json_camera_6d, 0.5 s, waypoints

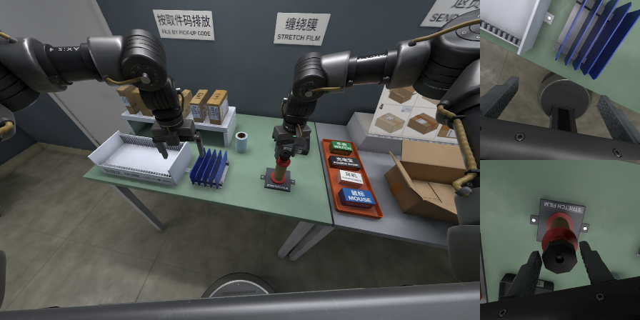R 169 -21 601, 0 67 74, -98 14 -13, 54. L -190 -20 537, 0 67 74, 100 -4 3, 110. Base. Camera 597, 0 -67 -74
{"right": {"position": [0.169, -0.021, 0.601], "rotation": [0.190, 0.725, -0.662, -0.982, 0.139, -0.129], "gripper": 0.054}, "left": {"position": [-0.190, -0.020, 0.537], "rotation": [-0.047, -0.740, 0.670, 0.999, -0.035, 0.032], "gripper": 0.110}, "base": [0.000, 0.000, 0.000]}

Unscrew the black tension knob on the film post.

{"right": {"position": [0.169, -0.019, 0.604], "rotation": [0.248, 0.716, -0.653, -0.969, 0.184, -0.166], "gripper": 0.029}, "left": {"position": [-0.189, -0.020, 0.536], "rotation": [-0.047, -0.741, 0.670, 0.999, -0.035, 0.031], "gripper": 0.110}, "base": [0.000, 0.000, 0.000]}
